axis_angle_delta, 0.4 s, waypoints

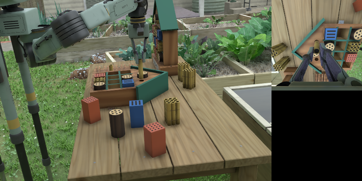R 642 -19 180, 0 0 -100, -100 -1 0, 18. Base. Camera 539 -1194 505, 6 93 -37, 99 -9 -7

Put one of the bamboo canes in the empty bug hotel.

position: 0.0 0.0 -1.4; rotation: -0.08 -1.00 0.00 0.5; gripper: 0.0
base: 0.0 0.0 0.0
